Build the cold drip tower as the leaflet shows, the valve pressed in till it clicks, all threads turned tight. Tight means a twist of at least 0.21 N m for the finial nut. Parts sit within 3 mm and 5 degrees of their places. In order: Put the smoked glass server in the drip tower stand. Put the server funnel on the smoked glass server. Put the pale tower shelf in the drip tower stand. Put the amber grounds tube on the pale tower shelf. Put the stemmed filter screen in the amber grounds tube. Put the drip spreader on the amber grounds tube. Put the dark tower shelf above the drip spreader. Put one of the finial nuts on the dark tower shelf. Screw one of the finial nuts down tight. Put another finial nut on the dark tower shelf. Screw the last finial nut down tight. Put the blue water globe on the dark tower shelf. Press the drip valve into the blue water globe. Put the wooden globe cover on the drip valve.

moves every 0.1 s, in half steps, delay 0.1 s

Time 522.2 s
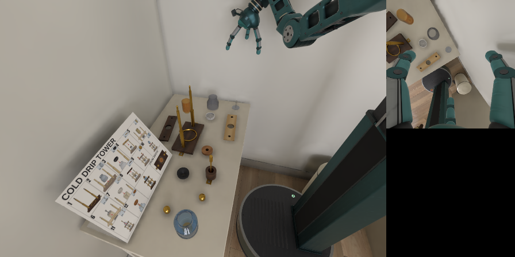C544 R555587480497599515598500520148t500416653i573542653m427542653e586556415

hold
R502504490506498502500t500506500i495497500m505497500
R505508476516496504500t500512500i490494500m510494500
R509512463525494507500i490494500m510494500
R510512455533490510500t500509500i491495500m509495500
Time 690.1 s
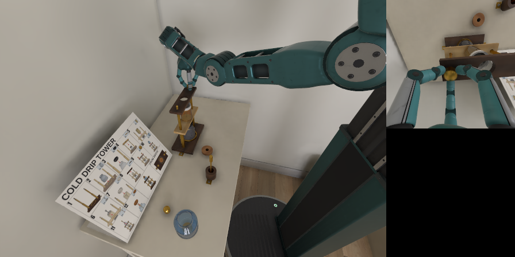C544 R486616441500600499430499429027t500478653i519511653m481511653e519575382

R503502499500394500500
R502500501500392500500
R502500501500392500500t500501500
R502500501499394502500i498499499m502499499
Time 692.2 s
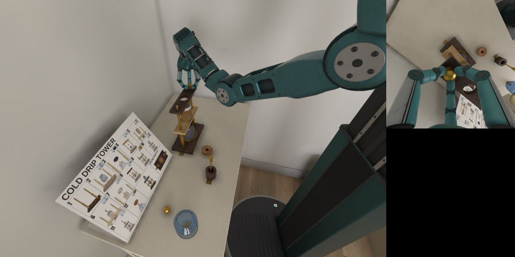C544 R486616441500600499511499401020t500480652i515509651m485509651e527587379

hold
R499500502500498500500
Rt500524486i472484480m528484479
Rt500511495i487493493m513493493
R499502502t500499500i500500501m500500501
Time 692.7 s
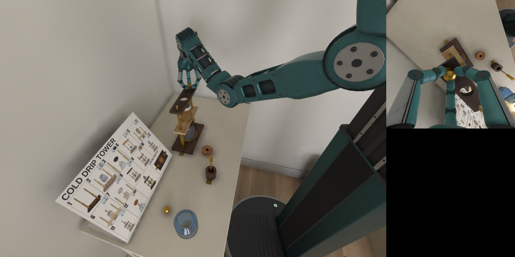C544 R486616441500600499512500401023t500479652i516509652m484509652e527587379

Rt500499500i501500500m499500500
R499500502t500499500i501501500m499501500
R499492502t500498500i501501499m499501499
R500480500t500496499i504502499m496502499
R503468499502500501500t500491500i509505500m491505500
R504460495505500504500t500499500i504502500m496502500
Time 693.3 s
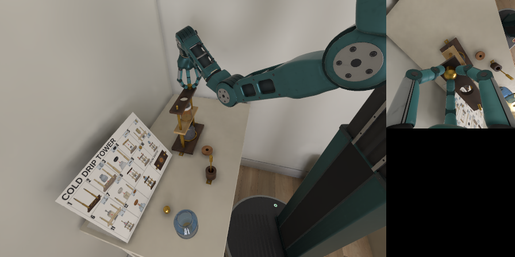C544 R486613441500600499512499401029t500476652i519511652m481511651e526586379

R516462485515502512500t500497501i505503501m495503501
R529470472525502518500
R541480464533502525500
R545484459540504530500
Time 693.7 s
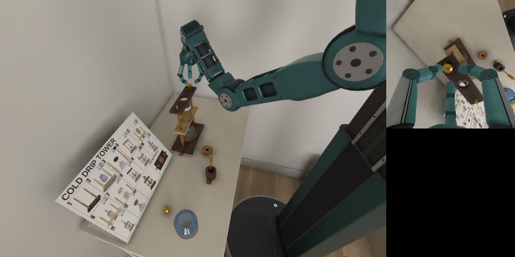C544 R490606438490599513511514402040t500472652i525514652m475514652e532597373

R550490457542504530500t500499500
R551492455542504530500
R551494455543504529500
R551496455541504528500
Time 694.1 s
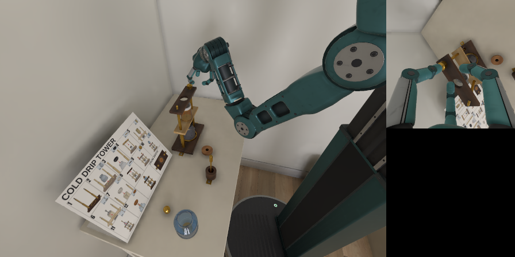C544 R500603430470585543501545411042t500471653i525515652m475514652e547614354

R549498458538502525500
R549498460533502521500
R544498463526502516500
R538498465522502515500
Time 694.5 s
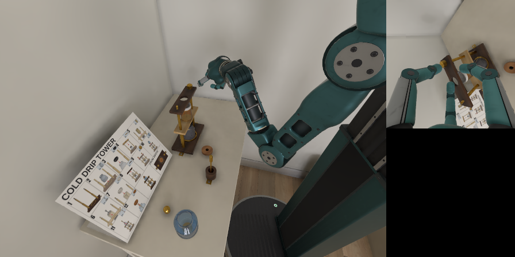C544 R510602421458565563490566425042t500471653i525515652m475514652e565622334

R523500477514502509500
R510500491
R500500500502500501500
R499502502
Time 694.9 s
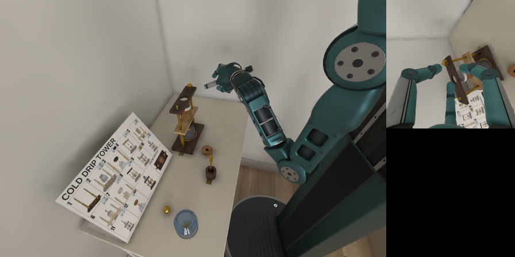C544 R514601418456557569486571431042t500471653i525515652m475514652e571622327

hold
hold
B496500492
B487500475
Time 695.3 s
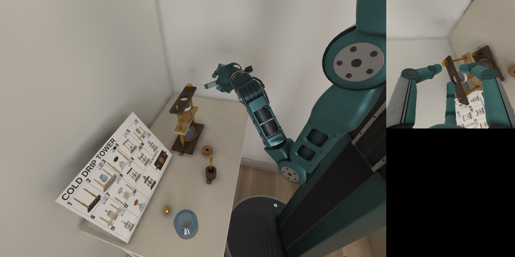C544 R514601418456557569486572432042t500471653i525515652m475514652e571622327

B477501456
R509498503 B471501445
B471501445
B475501453
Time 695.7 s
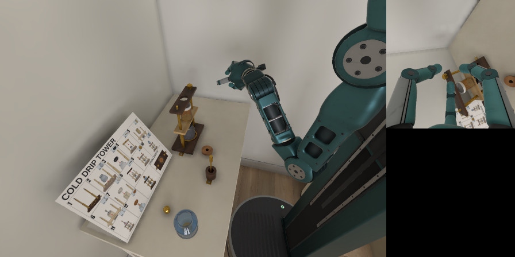C544 R536602426465557574477572434042t500471653i525515652m475515652e582622329

B484501469
B494500490
R490502498 B500500511
B501500527
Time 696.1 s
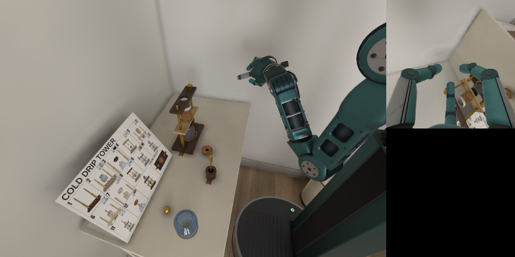C544 R550601429470557576473572436042t500471653i525515652m475515652e587622329

R496500499 B500500541
B500500553
B500500564
B500500571
